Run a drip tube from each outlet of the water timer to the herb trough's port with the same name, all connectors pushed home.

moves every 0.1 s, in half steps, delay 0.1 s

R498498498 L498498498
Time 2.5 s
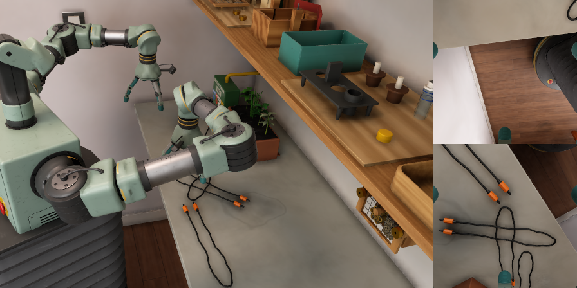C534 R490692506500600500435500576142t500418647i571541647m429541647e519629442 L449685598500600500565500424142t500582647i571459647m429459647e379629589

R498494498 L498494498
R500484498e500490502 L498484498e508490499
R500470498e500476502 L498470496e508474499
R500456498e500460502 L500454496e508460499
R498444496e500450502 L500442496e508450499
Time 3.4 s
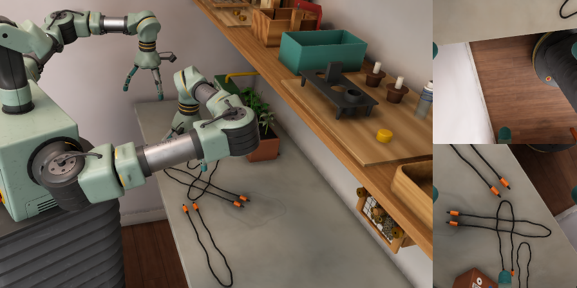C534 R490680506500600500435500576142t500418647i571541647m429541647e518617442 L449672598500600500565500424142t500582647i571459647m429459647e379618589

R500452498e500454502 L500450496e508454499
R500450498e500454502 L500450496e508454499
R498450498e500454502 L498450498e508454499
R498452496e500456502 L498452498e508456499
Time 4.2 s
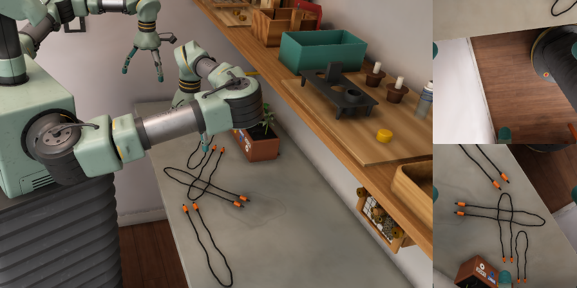C534 R490662506500600500435500576142t500418647i571541647m429541647e518600441 L449655598500600500565500424142t500582647i571459647m429459647e379600589

R498454498e500458504 L498454496e508456499
R500464498e502464504 L498462498e508464501
R500474498e502474504 L498474498e508474501
hold
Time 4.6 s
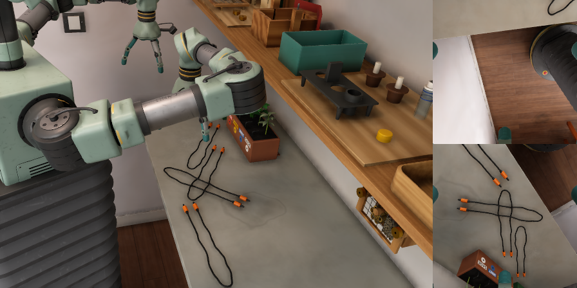C534 R490654506500600500435500576142t500418647i571541647m429541647e518591442 L449647598500600500565500424142t500582647i571459647m429459647e379592589

hold
hold
hold
hold
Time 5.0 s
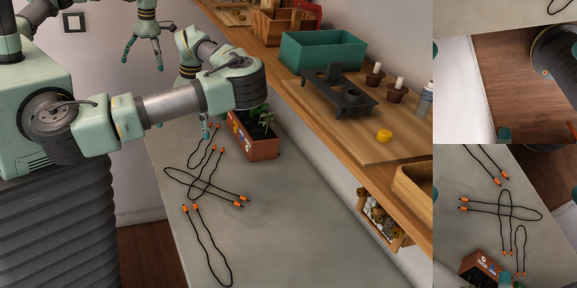C534 R490653506499600500435500576142t500418647i571541647m429541647e518589442 L449646598500600500565500424142t500582647i571459647m429459647e379590589

hold
R484496471
R470496445
R462496429
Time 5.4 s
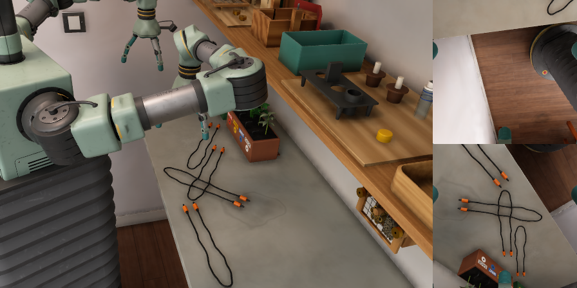C534 R488653502500600500435500576142t500418647i571541647m429541647e519589439 L449646598500600500565500424142t500582647i571459647m429459647e379590589

R464496431
R474498452
R488498475
hold
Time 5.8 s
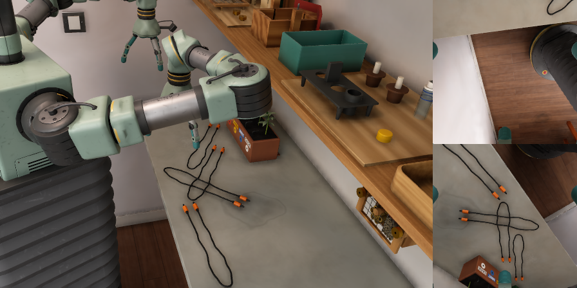C534 R483653493500600500435500576142t500418647i571541647m429541647e520590434 L449646598500600500565500424142t500582647i571459647m429459647e378590589

hold
hold
hold
hold
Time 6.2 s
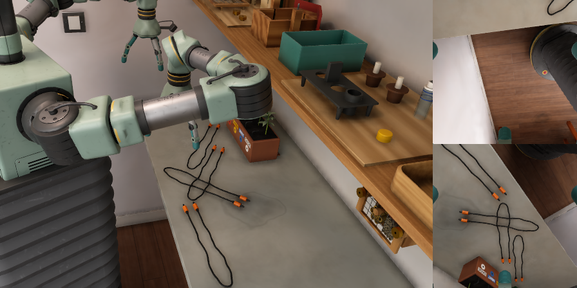C534 R483653493500600500435500576142t500418647i571541647m429541647e520590434 L449646598500600500565500424142t500582647i571459647m429459647e379590589

R496496496
R495494494
hold
hold
hold
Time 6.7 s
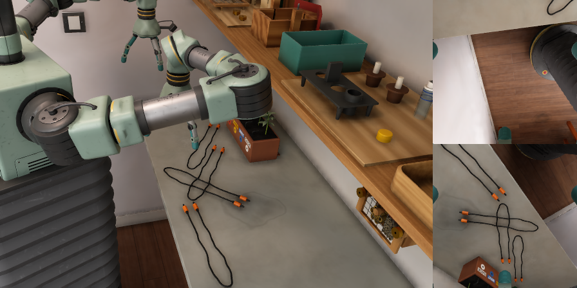C534 R483653493500600500435500576142t500418647i571541647m429541647e520590433 L449646598500600500565500424142t500582647i571459647m429459647e379590589

hold
L500498496
L502500494498500498500
L505506490496502496500
L507510487495502494500e504508502
L511514483493502491500e504504500
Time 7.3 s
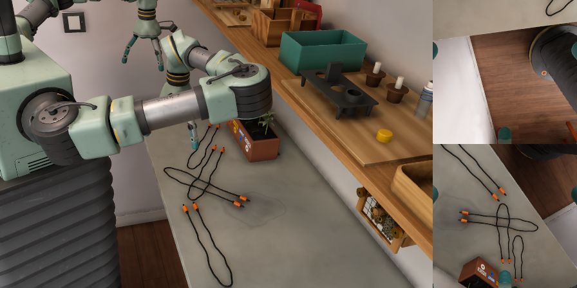C534 R483653493500600500435500576142t500418647i571541647m429541647e520590433 L450646598501600499564499424142t500582647i571459647m429459647e379591590

L516516481489502489500e502510502
L518522475487502485500e502516504
L522524472483502483500e500518504
L525526466482502480500e498518504
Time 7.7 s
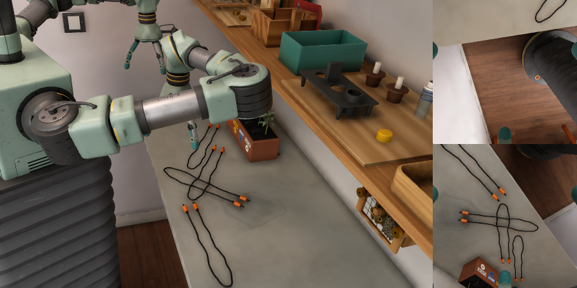C534 R483653493500600500435500576142t500418647i571541647m429541647e520589434 L453650594508599492563488423142t500582647i571459647m429459647e377593590

L529528462480500478500e498520504
L532526458476496476500e496524506
L536522457474494474500e496526506
L538520455470490471500e494526505
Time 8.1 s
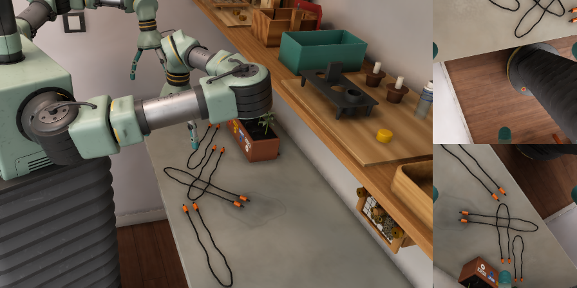C534 R483653493500600500435500576142t500418647i571541647m429541647e520590433 L458655588520596481561473425142t500582647i571459647m429459647e376595591

L542518453468486469500e492528505
L542514455466480469500e490528505
L544508459464476469500e490532505
L545502466462472469500e488536505
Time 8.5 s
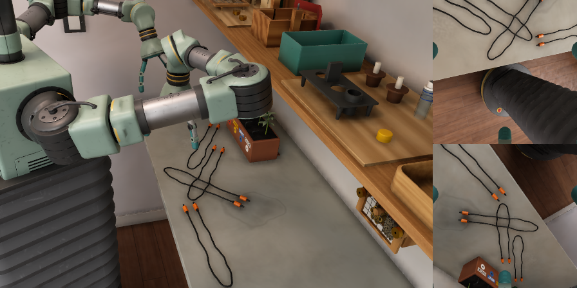C534 R483653493500600500435500576142t500418647i571541647m429541647e520590433 L467659579541584464559446440142t500582647i571459647m429459647e373601592

L546500476458466468500e486538505
L545494488458458468500e482536504
L542496499458452470500e486530503
L537496513458448474500e486532503
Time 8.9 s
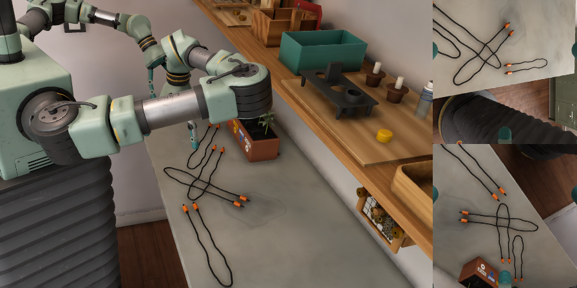C534 R483653493500600500435500576142t500418647i571541647m429541647e520589433 L475659575561567457557426465142t500582647i571459647m429459647e370605593

L532502531458444478500e482538502
R500494498 L524504546457438480500e480536502
Re500496504 L513516559459434485500e480534500
L500530572461430491500e478532500
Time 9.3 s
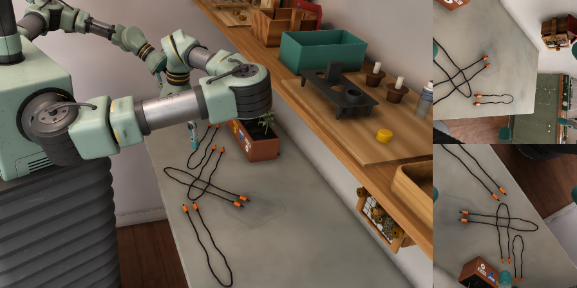C534 R483652493500600500435500576142t500418647i571541647m429541647e520589433 L482658580582546467551414505142t500582647i571459647m429459647e366610593

L485544581462428495500
L471554588464426499500
L454564591466424503500e478530498
L438576589469424509500e480526498
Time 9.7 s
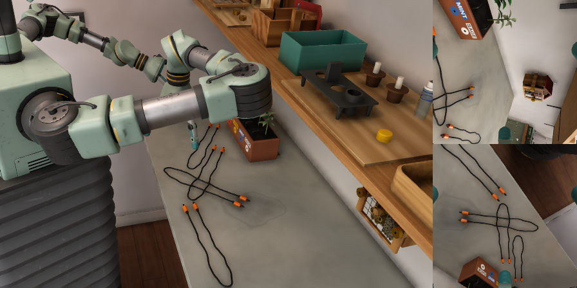C534 R483653493500600500435500576142t500418647i571541647m429541647e520589433 L481666595592538495536418545142t500582647i571459647m429459647e361616593

L423588584473426516500e480530496
L407594577474428520500
L394596567478430524500
L383598554480434526500
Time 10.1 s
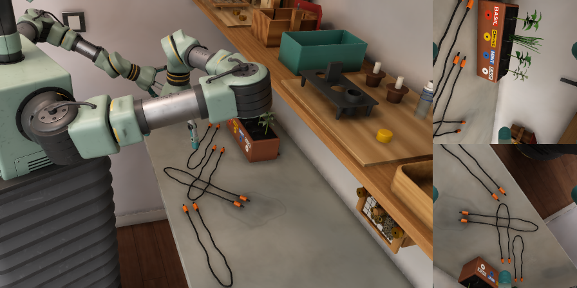C534 R483652493500600500435500576142t500418647i571541647m429541647e520589433 L468681612584547529514431571142t500582647i571459647m429459647e356620593

L376596542483438531500
L371590531485440533500
L372582521487446535500
L373574511489450535500e492518497
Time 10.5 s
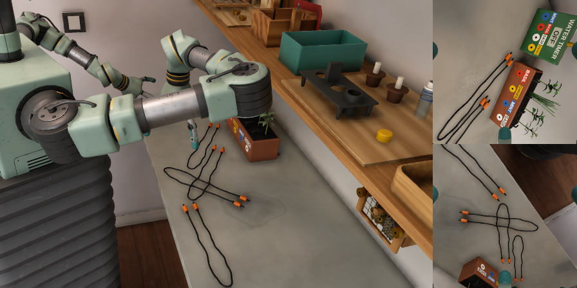C534 R483653493500600500435500576142t500418647i571541647m429541647e520589434 L446699622558564550495441581142t500582647i571459647m429459647e352623592

L375564502491456537500
L380554494491460535500
L386544491493466536500
L395536485493470534500
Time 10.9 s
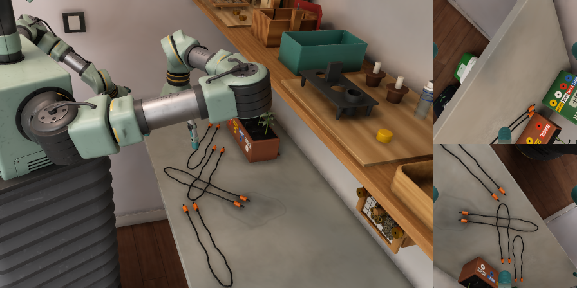C534 R483653493500600500435500576142t500418647i571541647m429541647e520589433 L420714624523578558483444581142t500582647i571459647m429459647e349626591

L407530482494476530500
L419520481496478528500
L429516484496482524500
L443510485496486520500
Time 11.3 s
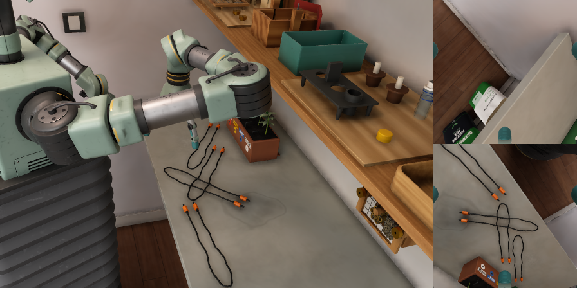C534 R483653493500600500435500576142t500418647i571541647m429541647e520589433 L404719621502582557481444581142t500582647i571459647m429459647e348626591

L455506486497490516500
L467502489499492512500
L479500492
L490498495500498504500
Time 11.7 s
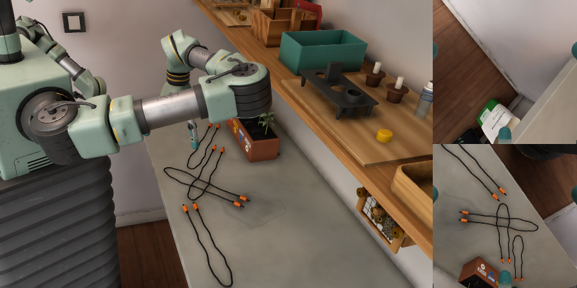C534 R483653493500600500435500576142t500418647i571541647m429541647e520589433 L395721619489583555481444580142t500582647i571459647m429459647e348627591

L496498496
hold
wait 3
L500494496
hold
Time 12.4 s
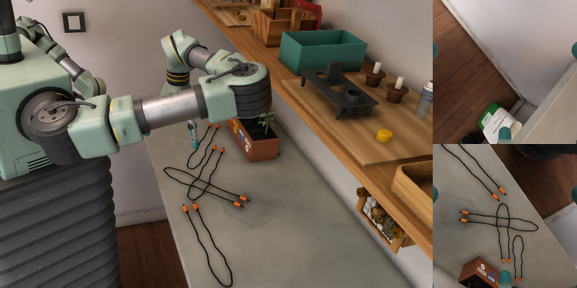C534 R483653493500600500435500576142t500418647i571541647m429541647e520589433 L394721619487583555481444580142t500582647i571459647m429459647e348627591

L500492496
hold
hold
hold
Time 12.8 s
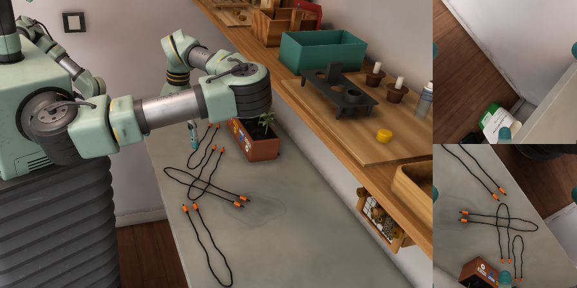C534 R483653493500600500435500576142t500418647i571541647m429541647e520589433 L394721619487583555481444580142t500582647i571459647m429459647e348626591

L500498496508490503500t500497500i498501500m502501500
L500498496516480505500t500489500i490506500m510506500
L502500494522474506500t500488500i490506500m510506500
L502498496523472508500t500490500i491505500m509506500
L502500496523472510500t500493500i491505500m509505500
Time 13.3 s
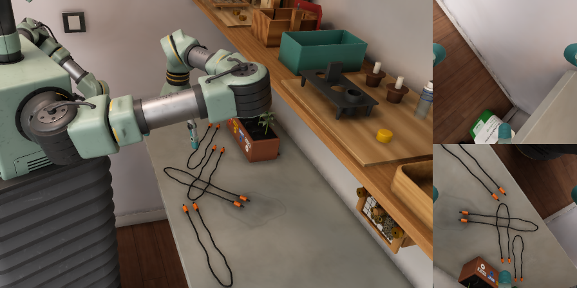C534 R483653493500600500435500576142t500418647i571541647m429541647e520589433 L394721619480578559475438574128t500572647i562464647m438464647e353629591

L502498496523472510500t500495500i490506500m510505500
L502500496523472512500t500495500i491505500m510505500
L502498496521474512500t500494500i491505500m509505500
L502498496513482509500t500493500i490506500m509506500
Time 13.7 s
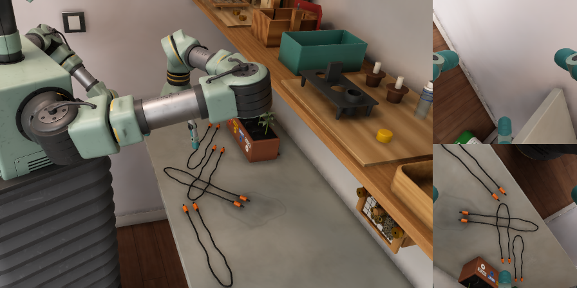C534 R483653493500600500435500576142t500418647i571541647m429541647e520589433 L394721619465568565468426559106t500564647i552470647m449470647e364633591

L500496496508490505500t500492500i490506500m510506500
Lt500492500i490506500m510506500
Lt500492500i490506500m510506500
Lt500492500i490506500m510506500
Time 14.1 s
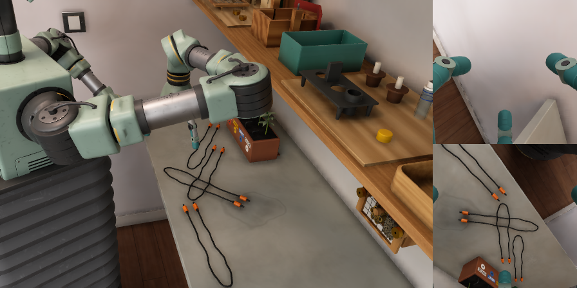C534 R483653493500600500435500576142t500418647i571541647m429541647e520589433 L394721618457562565466421552083t500555647i540477647m460477647e369635590

Lt500491500i489506500m511506500
Lt500489500i489506500m511506500 B500501497
Lt500488500i489506500m511506500 B501506490
Lt500487500i489507500m511507500 B503512479
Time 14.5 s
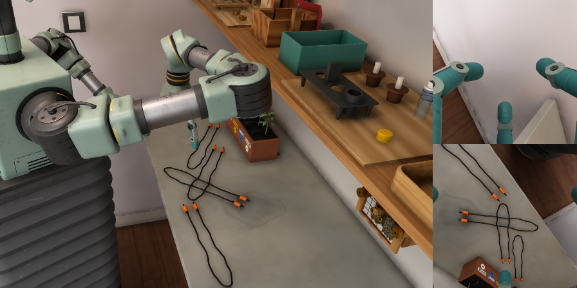C534 R483653493500600500435500576142t500418647i571541647m429541647e520589433 L394721618457562566466421552056t500544647i528484647m472484647e370635590

Lt500487499i495503499m505503499 B505518467
Lt500487499i495503499m505503499 B507524457
Lt500493499i498501499m502501499 B508530447
Lt500493497i486508494m514508494 B510534439
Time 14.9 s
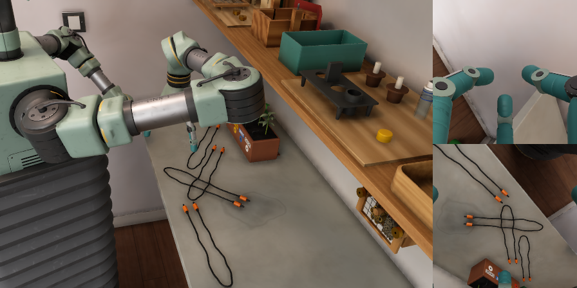C534 R483653490499600500444500583142t500418647i571541647m429541647e512589426 L408721625464562570472421555029t500525646i518489646m482489646e383635601

Lt500498500i499501500m501501500 B511537432
Lt500498501 B512540426
Li505497503 B513543422
Lt500499500i499500500m501500500 B514544419
